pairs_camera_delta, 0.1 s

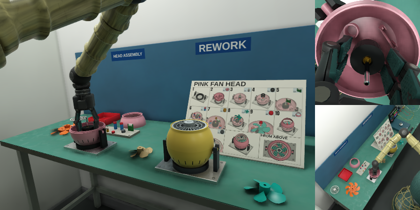R -313 99 920, 6 98 21, 99 -9 10, 61. Base. Camera 366, -7 -97 -21

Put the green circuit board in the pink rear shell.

position x=+0 y=+0 z=+0 rotation rx=+0.1 ry=+0.5 rz=+0.0
